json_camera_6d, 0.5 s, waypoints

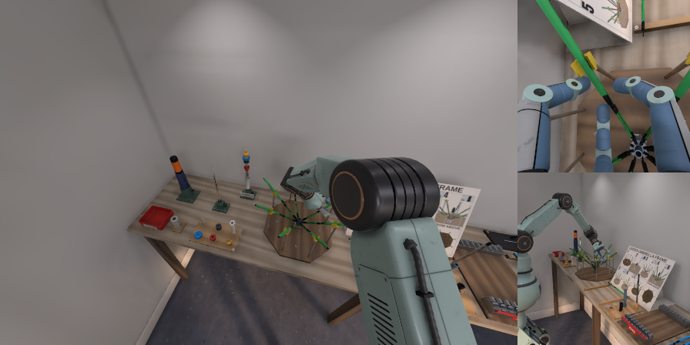R 282 151 746, 64 49 59, -55 83 -9, 34, tips 0 -27 147, 19 11 147, -24 13 147. Base. Camera 740, 0 -75 -67
{"arm": {"position": [0.282, 0.151, 0.746], "rotation": [0.533, 0.271, -0.801, -0.551, 0.830, -0.086], "gripper": 0.034, "thumb": [0.000, -0.027, 0.147], "index": [0.019, 0.011, 0.147], "middle": [-0.024, 0.013, 0.147]}, "base": [0.000, 0.000, 0.000]}

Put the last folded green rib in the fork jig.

{"arm": {"position": [0.279, 0.147, 0.742], "rotation": [0.533, 0.271, -0.801, -0.551, 0.830, -0.086], "gripper": 0.035, "thumb": [0.000, -0.025, 0.147], "index": [0.022, 0.013, 0.147], "middle": [-0.022, 0.012, 0.147]}, "base": [0.000, 0.000, 0.000]}
